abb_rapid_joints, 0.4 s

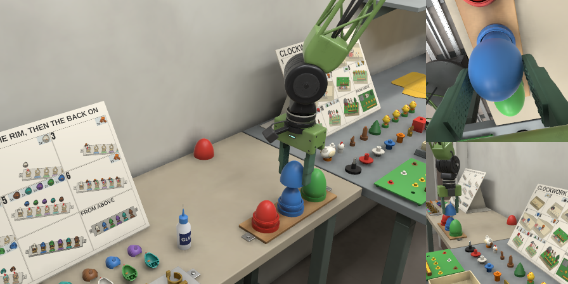R joints -7 27 126 0 27 -49, 663 71 98, 0 0 -100, 83 -56 0, 57. Torso joints 555. Base. Camera 636 1064 699, 19 -86 -47, -97 -22 1
MoveAbsJ [-6.7,27.1,125.8,0.0,27.0,-49.3], vmax, fine, tool0;
g_MoveTo 56.6;
Set_torso [555.0];
Set_base [0.0,0.0,0.0];

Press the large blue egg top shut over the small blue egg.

MoveAbsJ [-6.7,29.9,127.2,0.0,22.7,-49.3], vmax, fine, tool0;
g_MoveTo 46.9;
Set_base [0.1,0.1,0.0];
